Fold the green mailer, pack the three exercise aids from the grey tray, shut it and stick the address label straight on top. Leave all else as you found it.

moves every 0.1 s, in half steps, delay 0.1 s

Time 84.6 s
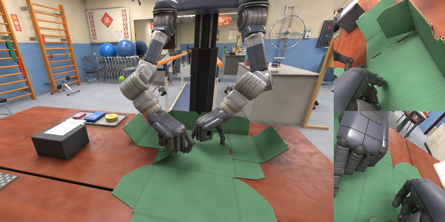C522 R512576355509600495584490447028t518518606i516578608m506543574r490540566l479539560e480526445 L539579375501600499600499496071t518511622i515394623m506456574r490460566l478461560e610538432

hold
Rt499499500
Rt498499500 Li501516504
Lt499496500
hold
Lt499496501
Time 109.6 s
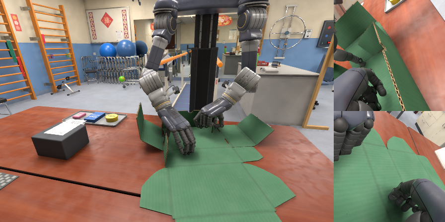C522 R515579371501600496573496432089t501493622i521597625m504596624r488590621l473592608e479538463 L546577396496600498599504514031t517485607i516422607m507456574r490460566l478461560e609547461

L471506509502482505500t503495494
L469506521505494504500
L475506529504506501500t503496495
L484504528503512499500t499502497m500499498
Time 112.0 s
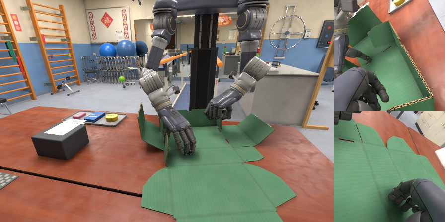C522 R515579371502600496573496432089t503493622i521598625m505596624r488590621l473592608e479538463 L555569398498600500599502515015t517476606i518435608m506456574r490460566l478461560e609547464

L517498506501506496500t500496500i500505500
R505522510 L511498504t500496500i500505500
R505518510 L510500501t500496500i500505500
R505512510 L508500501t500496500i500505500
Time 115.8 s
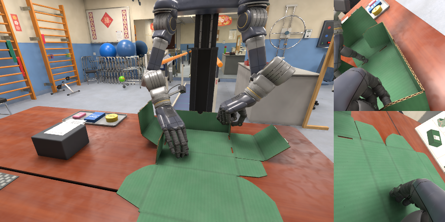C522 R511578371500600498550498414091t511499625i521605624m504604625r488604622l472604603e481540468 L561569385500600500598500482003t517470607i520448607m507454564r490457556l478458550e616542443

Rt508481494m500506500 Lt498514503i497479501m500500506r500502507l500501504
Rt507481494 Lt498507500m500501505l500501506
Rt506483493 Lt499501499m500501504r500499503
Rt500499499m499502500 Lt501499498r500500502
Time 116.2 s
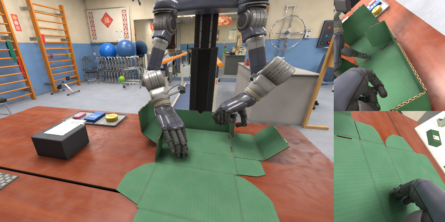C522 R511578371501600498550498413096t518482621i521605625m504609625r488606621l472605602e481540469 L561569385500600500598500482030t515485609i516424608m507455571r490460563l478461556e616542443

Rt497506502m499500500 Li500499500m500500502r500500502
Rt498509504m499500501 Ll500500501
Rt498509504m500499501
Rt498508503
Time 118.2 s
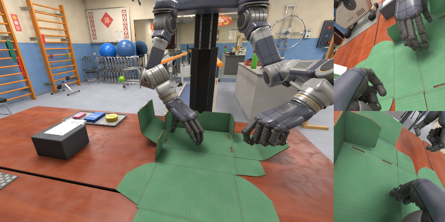C522 R522574381500600499583500444096t515488623i521604625m504606625r488606621l472605602e480539466 L570566344490599500599510509030t516484607i516422608m507456574r490459566l478461560e616526417

R522502521502474501500 L510570501
R512514513501484498500 L506540502
R506526506501492498500 L501512503
R502532505500498500500
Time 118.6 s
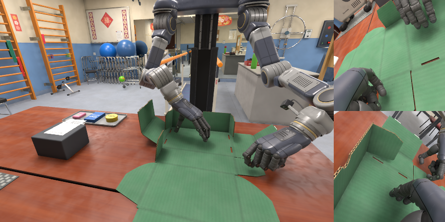C522 R527575385500600500592500460096t515488623i521604625m504606625r488606621l472605602e479538464 L572580343489599500599511510030t516484607i516422608m507456574r490459566l478461560e615527418

R501530504
R499528504
hold
hold
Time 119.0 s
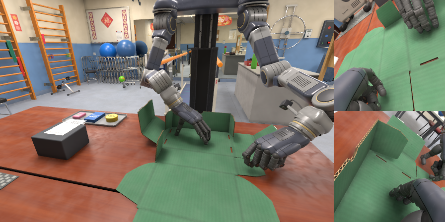C522 R527579385502600498592497462096t515488623i521604625m504606624r488606621l472605602e480539466 L572581344489599499599511510030t516484607i516422608m507456574r490459566l478461560e615527418

Rm500501502
hold
Rm499502502
Rm499502502 L498498499
hold
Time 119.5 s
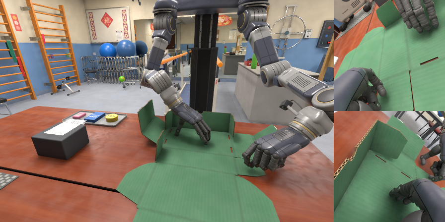C522 R527579385503600498592497462096t515487623i521604625m505605624r488606621l472605602e480539466 L572581344490599499599511510030t516484607i516422608m507456574r490459566l478461560e615527418

hold
Rm499503502
hold
L497506501500502500500
Rt500502501m498503502 L493514502500504500500
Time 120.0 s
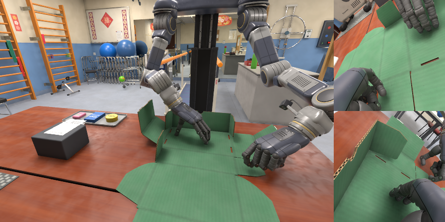C522 R527578385503600497592496462096t515487623i521604625m505605625r488606621l472605602e480539466 L571581344490599499599511510030t516484607i516422608m507456574r490459566l478461560e615526418

L490514503500504500500
Rm498504501 L489506502
L486504503
L482504504
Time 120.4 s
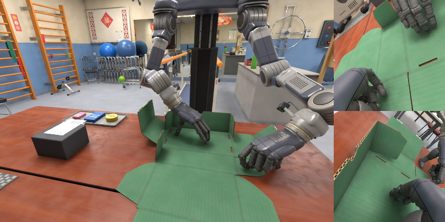C522 R527578385503600497592496462096t515488623i521604625m505606626r488606621l472605602e480539466 L569582344490599499599510508030t516484607i516422608m507456574r490459566l478461560e613526417

L483504505
Rm498505500 L490502503
L492500504t500499500
Rm497505500 L493496502
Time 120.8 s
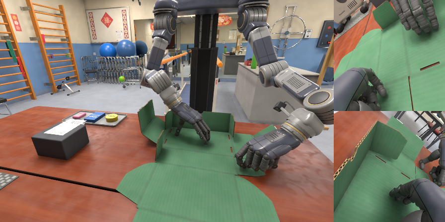C522 R527578385503600497592496462096t515488623i521604625m505605626r488606621l472605602e480539466 L567582344490599499599510508031t516485607i516422608m507456574r490459566l478461560e613527417

L495492502
Rm497506500 L495488502t501498499
L490478503
L482460504t501497498e506498500
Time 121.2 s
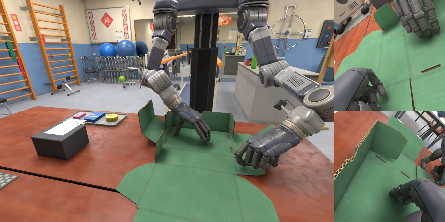C522 R527578385503600497592496462096t515487623i521604625m504606625r488606621l472605602e480539466 L567580345490599499599510508031t515486608i516422608m507456574r490459566l478461560e613527418

L469452508e504500499
L455454512t502496498
L441466515
Rm498507500 L428484517t502495498
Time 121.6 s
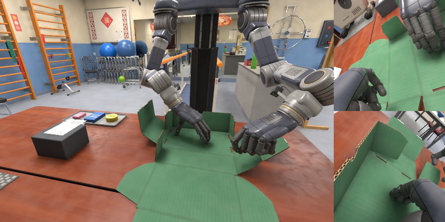C522 R527578385503600497592496462096t515487623i521604625m504605625r488606621l472605602e480539466 L562569346490599498599510508032t515486607i516422608m507456574r490459566l478461560e614527418

Rt500502501 L423506519
L425530520t501497499
Rm499507501 L433550516
Rm499506501 L443538511t500502501
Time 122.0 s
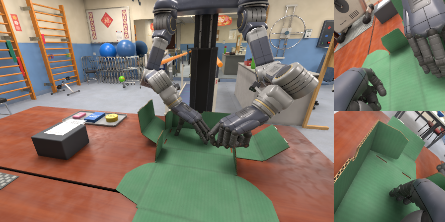C522 R527578385503600498592497462096t515488623i521604625m504607625r488606621l472605602e480539466 L546569350491600500599509507026t517480606i516422608m507456574r490459566l478461560e608527418

L455538512
L467548509t500502501
L481542506t500502500
Rm498506500 L493520502t500502500
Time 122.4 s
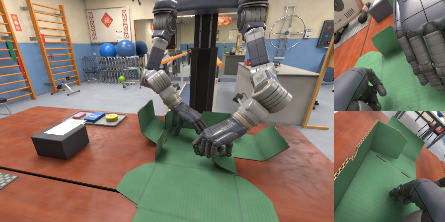C522 R527578385503600497592496462096t515488623i521604625m504607626r488606621l472605602e480539466 L537579352490599500599510508028t517482607i516422608m507456574r490459566l478461560e603528419

hold
Lt499502500
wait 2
Rt499500500
L503502497
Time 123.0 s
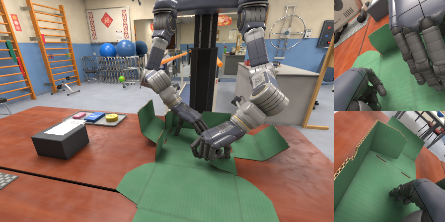C522 R527578385503600497592496462096t515488623i521604625m504606626r488606621l472605602e480539466 L537580352490599499599510508030t516484607i516422608m507456574r490459566l478461560e602529419

Rm498506499
hold
hold
Rm499500501
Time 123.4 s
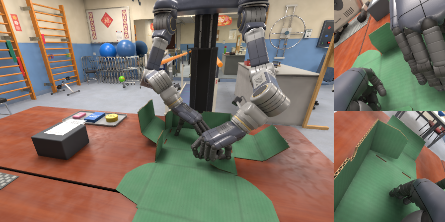C522 R527579385502600498592497462096t515487623i521604625m503612624r488606621l472605602e480539466 L537580352490599499599510508030t516484607i516422608m507456574r490459566l478461560e603529419

Rm500498502 L502498501t500497500i500503500
Ri500502499m500497502 L506486500t501495500i501504500
Rt500502500m500495502 L511472498500502500500i501505500
Rt500503501i500503499m500494502 L516468497t501495500i501505500
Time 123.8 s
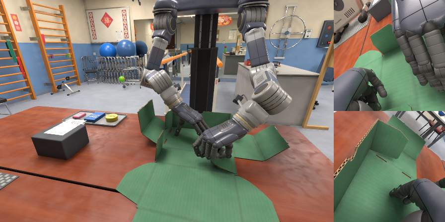C522 R527579385502600498592497462096t515487623i521604625m503612624r488606621l472605602e480539465 L538578352490599499599510508025t516481607i517425608m507456574r490459566l478461560e603529419

Rm500493503 L518470496i500505500
Rm501492503 L525474494i500505500
Rt500504501m501491503 L529478491501502498500i500505500
Rt500505501i500499500m501490503 L531488490501504496500t500497500i500505500
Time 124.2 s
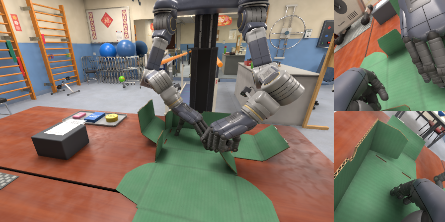C522 R527579385502600498592497462096t515486622i521607624m503612624r488606621l472605602e480539465 L543571350490599499599510507018t517477607i517432608m507456574r490459566l478461560e606528418

Rm501489503 L534496489500508494500t500497500i500505500
Rt500506502m501488503 L534500489501510492500t501496500i501505500
Rt500507502m501487503 L534504487501510490500t501496500i501505500
Rt500508502m501486503 L535508485501510490500t501496500i501505500
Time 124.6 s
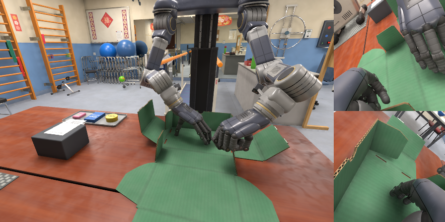C522 R527579385502600498592497462096t515486622i521606624m503612624r488606621l472605602e480539465 L550569348495600500600505500011t517473607i518438608m507456572r490459566l478461560e607525415

Rt500509502m501485503 L534512487501510492500t500496500i500505500
Rt500510503m501484503 L520504492499506496500t500496499i500505500
Rm501483503 Lt500496499i501505500
Rt499512503m501482503 Lt500496500i501505500
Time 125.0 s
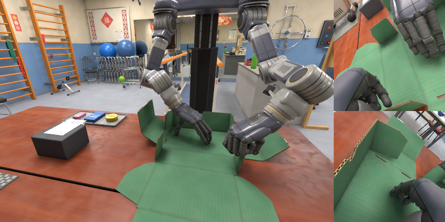C522 R527579385502600498592497462096t516486622i521606624m504611624r488606621l472605602e480539465 L556571345499600500600501495003t518468607i519444608m507456574r490459566l478461560e608522412

Rt499512503 Lt500499500i500502500
Rt500513503m501481503 Lt500496498i500504497m500500499r500500499l501500499
Rm502480503 Lt501489493i502510492m500500497r500500497l501499498
Rt500514503m502479503 Lt503482488i504515487l501500497
Rm502478503 Lt503481488i504516488m500500497r500500497l501500497
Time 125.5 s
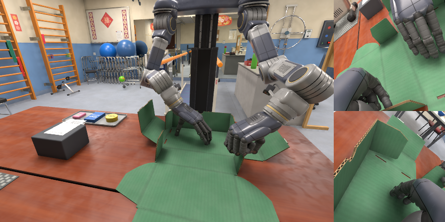C522 R527579385502600498592497462096t515487622i521606624m504611624r488606621l472605602e480539465 L556571345500600500600500495000t517465606i519449606m507456574r490459564l479461558e608522412

Rt499513503m501477503 Lt503479488i504518488m500500497r500500497
Rt499511502 Lm500500497r500500497l501500498
Rt499509502 Lt503479487m500500497r500500497l500500498
Rt499507502 L502502501501500498500t503479486i504517486m500500497l500500498
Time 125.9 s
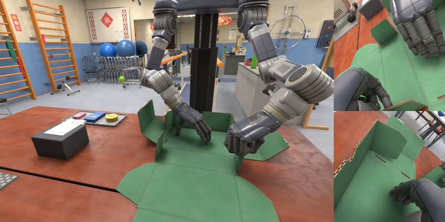C522 R528578385502600498592497462096t515489623i521606624m504605625r488606621l472605602e480539465 L556570346499600500600501495000t517465606i519450607m507455571r490459561l479461555e608522412

Rt499506501m501484503 Lm500500497r500499497l500499498
Rt499504500m500485503
Rt499503500m500486503 Lm500500497l500499499
Rm500487502 Lr499499499l500499499
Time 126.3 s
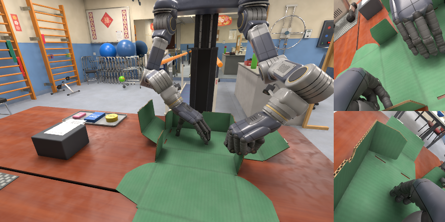C522 R528578385503600497592496462096t515489623i521606624m504603626r488606621l472605602e480539466 L556570346500600500600500494000t517465606i520450607m507454568r491459557l479460553e608521412

Rm500488502
Lm500501498r499499499l500499499
Rm500489502
Rm500490503
Rt500503501m500491503 Lm500501498r500499499
hold
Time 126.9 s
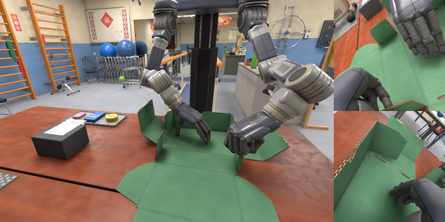C522 R528578385503600497592496462096t515489623i521606624m504603626r488606621l472605602e480539466 L556570346500600500600500494000t517464606i520450607m507454564r490458556l478459551e608521412

Rm500492502
Rm500493502
Rt500503500m500494502
hold
Rm500495501
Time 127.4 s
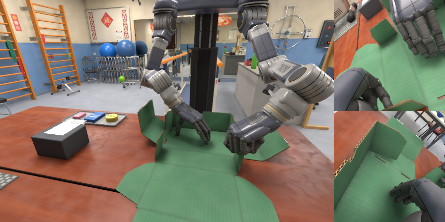C522 R527578385503600497592496462096t515490623i521606624m504603626r488606621l472605602e480539466 L556570346500600500600500494000t517464606i520450607m507455563r490457556l478458551e608521412

Rt501503501m500495502
Rm500495502
Rm500496502
Rm500497502
hold
Rm500498501
Rt501502500
hold
Rm499499502
hold
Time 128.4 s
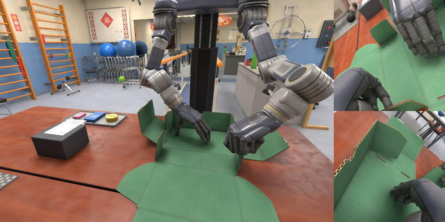C522 R527578385502600498592497462096t515490623i521606624m505605625r488606621l472605602e480539465 L555570346500600500600500494000t517464606i520450607m507455563r490457556l478458551e608521412

Rm499499502
Rm499500502
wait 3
Rm499501501
hold
hold
Rm498502501
hold
hold
Rm498503501
hold
R498530506t502501501 L503496510496500501500
R499534504 L503488520489500502500
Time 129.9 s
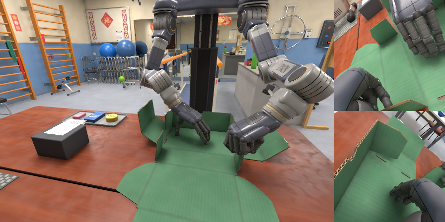C522 R527578385502600498593497462096t515491622i521606624m504605625r488606621l472605602e480539465 L555570346500600500600500494000t517464606i520450607m507455563r490457556l478458551e608521412

R500536506m498504501 L504486529487498502500e528536540
L502490530484498503500
R498536506m498505501 L501492534486500503500
Rm498506501 L500494536486500503500
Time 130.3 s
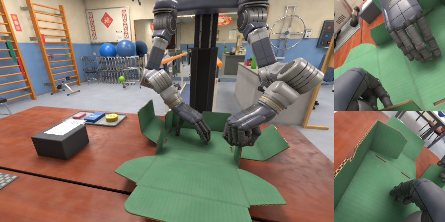C522 R527578385502600497593497462096t515490623i521606624m504604625r488606621l472605602e480539465 L556567351497599488600503495000t516464607i520450607m507455562r490457556l478458551e613529420

L502498537486500503500
L505500540486500503500
Rm497507500 L507504541486500503500t507479485
L505508538486500503500
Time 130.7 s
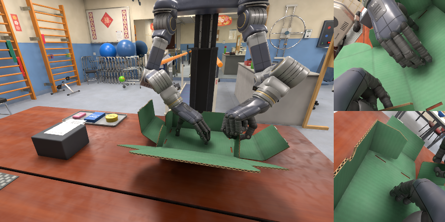C522 R527578385502600498593497462096t516491623i521606624m505604626r488606621l472605602e480539465 L557566357494597475600505494000t513464607i520451607m507454561r490457556l478458551e615536430

Rm497508500 L503508529492500504500
hold
Rm496508500 L500506506503500499500
hold
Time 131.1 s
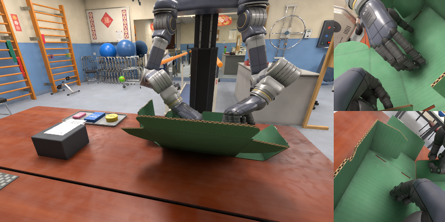C522 R527578385502600498593497462096t515491623i521606624m505605625r488606621l472605602e480539465 L557566361492595469600506494000t513464607i520451607m507454561r490457556l478458551e615540439

Rm496509500 Lt510479484
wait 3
Rm496510500
hold
hold
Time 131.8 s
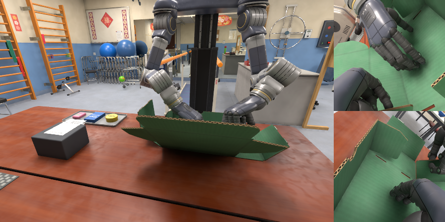C522 R527578385502600498593497462096t515491623i521606624m503608625r488606621l472605602e480539465 L557566361493595468600505494000t513464607i520451607m507454561r490457556l478459551e615540439

hold
Rm498502500
Rm499499500
Rm500496501 Lt510478483i504515487
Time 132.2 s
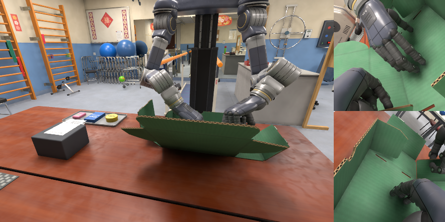C522 R527579385501600498593498462096t516490623i521606624m501615624r488606621l472605602e480539465 L557566361493595469600506494000t514464607i520451607m507454561r490457556l478459551e615540439

Rm501494502
Rm501493502
Rt501502500m501491502
Rm502490503
Rm502488503
Rt501503501m502486504
Rm502485504
Rt500503501m502483504 Lt511478483i504515488
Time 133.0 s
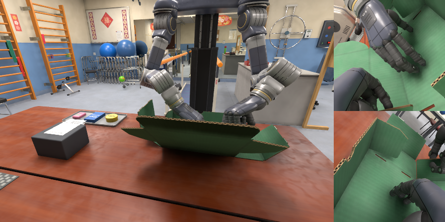C522 R528579384501600498592499462096t516489622i521606624m502614623r488606621l472605602e480538464 L557566361493595469600506494000t514464607i520451607m507454561r490457556l478459551e615540439

Rt500504501i500499500m503483504
Ri500497501m503481504
Ri500496501m503480504
Ri500495501m503479504
Ri500495501m503477504
Rt499504501i500495502m503476504
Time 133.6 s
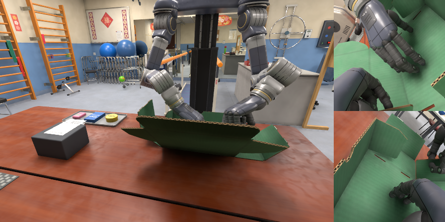C522 R528579384501600498592498461096t516488622i521602625m503612624r488606621l472605602e480539465 L557566361493595469600505494000t515464607i520451607m507454561r490457556l478458551e615540439

Rt499504500i500495501m503477503
Ri500495501m502478503
Ri500495501
Rt498504501
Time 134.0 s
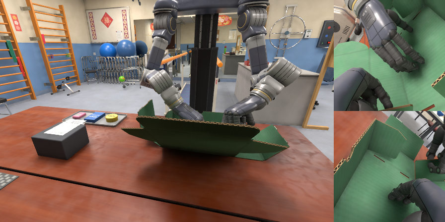C522 R528578384502600497592497461096t516488622i521597626m504605625r488606621l472605602e480539465 L557566361493595469600505494000t515464607i520451607m507454561r490457556l478459551e615540438

Rt498504501
Rm502486503
Rm501489503
Rm501491503
Rt497504500m501493503
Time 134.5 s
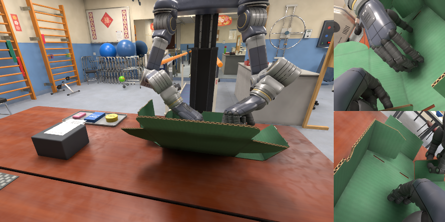C522 R528578384503600497592496461094t516488622i521595627m505599626r488606621l472605602e480539465 L557566361493595469600505494000t515464607i520451607m507454561r490457556l478458551e615540438

Rm501494503
Ri499499500m501495503 L501508515499500502500
Ri499500500m501496503 L504512529497498503500i504514489
Rm501497503 L508520537492498504500
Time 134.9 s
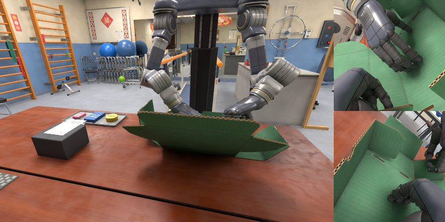C522 R527578384503600497592496461094t516489622i521595627m505600626r488606621l472605602e480539466 L557566361493594468600506493000t516464607i519451607m507454561r490457556l478458551e615541440

Rm500498503 L507526539488500504500
Ri501508498m500499502 L506530536488500504500
Rt497503501i501510498m500500502 L504534531488498504500
Ri501509498m501501502 L505540527488498504500
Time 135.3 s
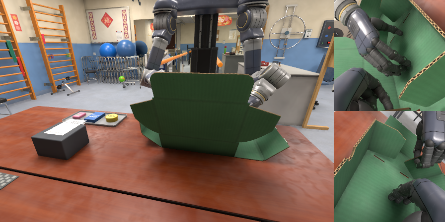C522 R527578385503600497592496461096t515490622i521600626m504601626r488606621l472605602e480539466 L559569369490589456599508493000t516465607i520451607m507454561r490457556l478458551e613545453

Rm501502501 L506544524490500505500
Rt497502500m501503501 L503536514494500504500
Rm501504501 L501526504
Rm502504501
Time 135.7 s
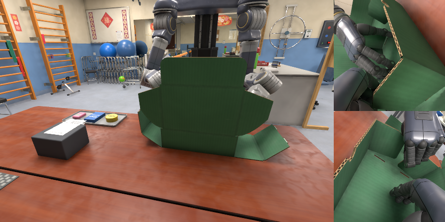C522 R527578385502600497592497461096t515491622i521606624m504602626r488606621l472605602e480539465 L560573373488583446599509492000t516465608i520452607m507454560r490457556l478458551e608547466

Rt498501500m502505501
Rm502506501
hold
Rt498501500m502507500
Rm502508500
Rt499501500
Rm502509500
hold
Rm501510500 Lt509476481
hold
Rm501511499
hold
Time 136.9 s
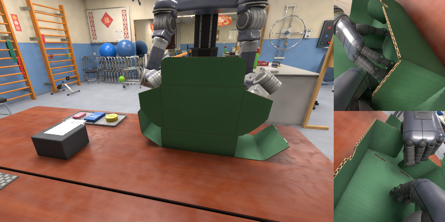C522 R527578385502600497592497461096t515492622i521606624m504604626r488606621l472605602e480539465 L560573373488583446599509492000t516465608i520452607m507454560r490457556l478459551e608547467

Rm501511499
Rm501507500
Rt500501501m501504501
Rm500501501
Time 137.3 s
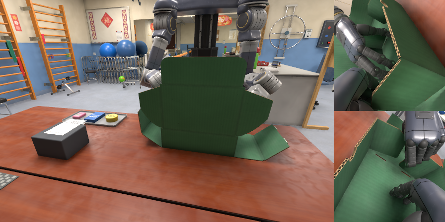C522 R527579385501600498592499461096t514491622i521606624m505614624r488606621l472605602e480539465 L560573373488583446599509492000t516465608i520452607m507454560r490457556l478458551e608547467

Rt501501501m500498501
Rm500496502
Rm500493502
Rm500492502
Rt502502500m500490502
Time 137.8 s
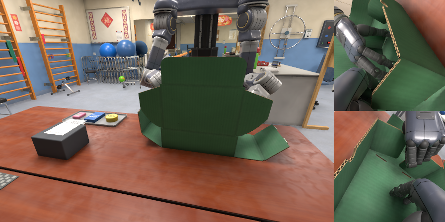C522 R527579385501600498592499462096t514490622i521606624m504615624r488606621l472605602e480539465 L560573373488583446599509492000t516465608i520452607m507454560r490457556l478459551e608547467

Rm500489503
Rm500487503
Rt503503501m500485504
Rm500484504
Rt503503501m500482504
Rm500481504
Rm500480504
Rm500478503
Rm500477503
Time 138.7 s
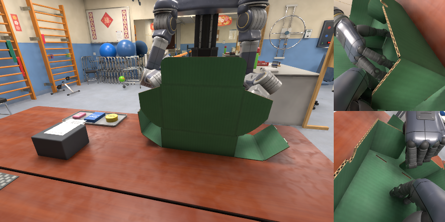C522 R528579385501600498593498462096t514488622i521606624m504614624r488606621l472605602e480539464 L560573373488583446599509492000t516465608i520452607m507454560r490457556l478458551e608547467

Rm500476503
Rt504504501m501477503
Rm501478503
Rm501479503
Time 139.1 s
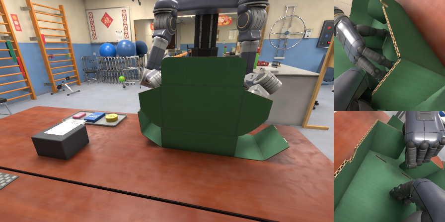C522 R528579385502600497593498462096t515488622i521606624m504607624r488606621l472605602e480539465 L560573373488583446599509492000t516465608i520452607m507454560r490457556l478458551e608547467

Li503513490
Rm500482503
Rm500483503
Rt504503501
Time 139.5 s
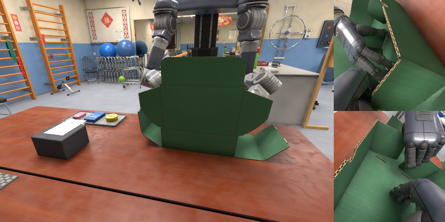C522 R528578385502600497593497462096t515488622i521606624m505603625r488606621l472605602e480539465 L560573373488583446599509492000t516465608i520452607m507454560r490457556l478458551e608547467

Rm499486503
Rm499489503
Rm498492503
Rm498494503
Rm498495503
Rm498496503
Rm498498503
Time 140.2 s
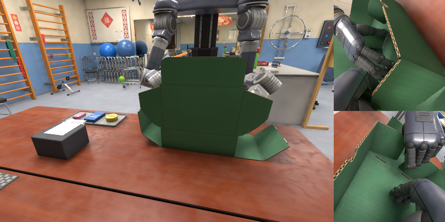C522 R528578385503600497593496463096t515489622i521606624m505599626r488606621l472605602e480539465 L560573373488583446599509492000t516465608i520452607m507454560r490457556l478459551e608547467

Rm498499503
Rt505502500m497500502
Rm497501502
Rm497502502
Rm497503501
